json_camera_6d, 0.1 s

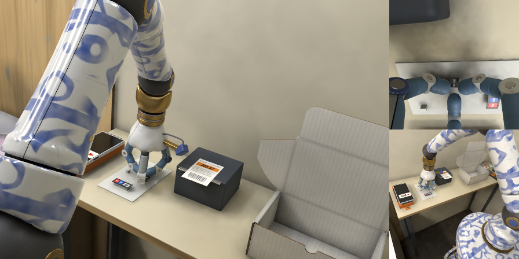R -120 109 983, -16 86 48, -87 10 -48, 11, tips 0 -14 132, 12 8 133, -10 6 131. Base. Camera 558, 12 -89 -44
{"arm": {"position": [-0.120, 0.109, 0.983], "rotation": [0.463, 0.497, -0.734, -0.871, 0.101, -0.481], "gripper": 0.011, "thumb": [0.000, -0.014, 0.132], "index": [0.012, 0.008, 0.133], "middle": [-0.010, 0.006, 0.131]}, "base": [0.000, 0.000, 0.000]}

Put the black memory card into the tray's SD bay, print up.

{"arm": {"position": [-0.120, 0.109, 0.983], "rotation": [0.463, 0.497, -0.734, -0.871, 0.101, -0.481], "gripper": 0.013, "thumb": [0.000, -0.016, 0.132], "index": [0.013, 0.008, 0.133], "middle": [-0.012, 0.007, 0.131]}, "base": [0.000, 0.000, 0.000]}
